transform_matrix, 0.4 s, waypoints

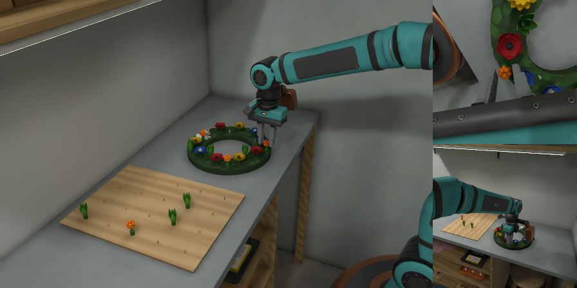R 577 -33 62, 0 0 -100, 100 6 0, 27. Camera 35 915 692, 53 -68 -51, -80 -60 -4
matrix: -0.064 0.998 0.001 0.577 0.998 0.064 0.001 -0.033 0.001 0.001 -1.000 0.062; gripper: 0.027

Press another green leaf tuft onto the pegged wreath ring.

matrix: -0.062 0.998 -0.001 0.578 0.998 0.062 0.000 -0.033 0.000 -0.001 -1.000 0.071; gripper: 0.032
